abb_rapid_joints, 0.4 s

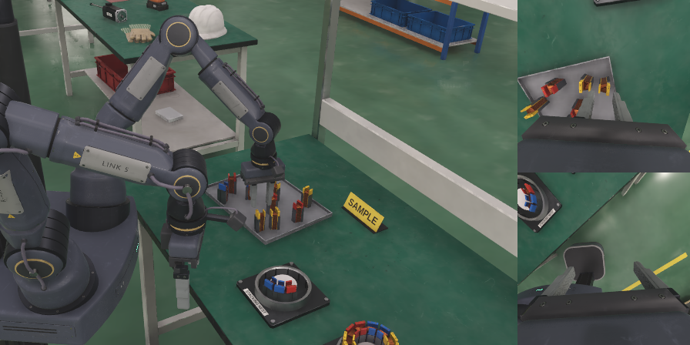R joints -11 2 -8 111 -21 70 11, 361 -261 266, 0 0 -100, 0 -100 0, 110. L joints 10 35 6 99 -32 49 -52, 476 263 99, 0 0 -100, -93 -37 0, 33. Torso joints 529. Base. Camera 501 -1064 980, -2 86 -51, 100 5 4
T_ROB_R: MoveAbsJ [-10.8,2.1,-7.9,110.7,-21.1,69.7,10.7], vmax, fine, tool0;
T_ROB_R: g_MoveTo 110.0;
T_ROB_L: MoveAbsJ [10.1,34.8,5.6,99.3,-31.5,48.6,-52.1], vmax, fine, tool0;
T_ROB_L: g_MoveTo 32.9;
Set_torso [529.4];
Set_base [0.0,0.0,0.0];

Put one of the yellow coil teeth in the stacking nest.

T_ROB_L: MoveAbsJ [10.3,36.1,5.1,99.5,-32.1,47.1,-51.6], vmax, fine, tool0;
Set_base [0.1,0.0,0.0];
